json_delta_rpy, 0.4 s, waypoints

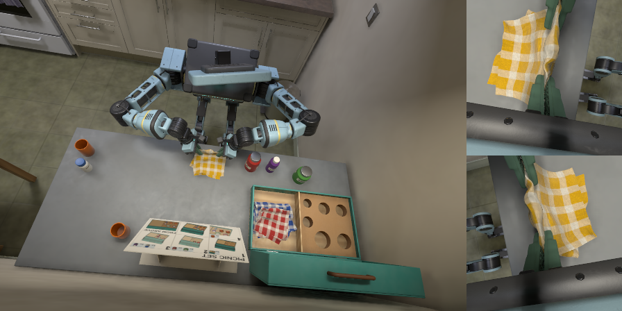R 486 -50 75, 6 48 -87, 100 -2 6, 3. L 482 46 76, 5 -48 -87, -100 0 -6, 3. Base. Camera 987 19 1111, -44 9 -90, -8 99 13

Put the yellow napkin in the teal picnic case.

{"right": {"position": {"x": 85.6, "y": 15.9, "z": 100.0}, "rotation": {"roll": -0.3, "pitch": -8.7, "yaw": -2.1}, "grip": 0.02}, "left": {"position": {"x": 93.7, "y": 17.2, "z": 101.1}, "rotation": {"roll": -0.1, "pitch": -8.9, "yaw": -2.7}, "grip": 0.01}}
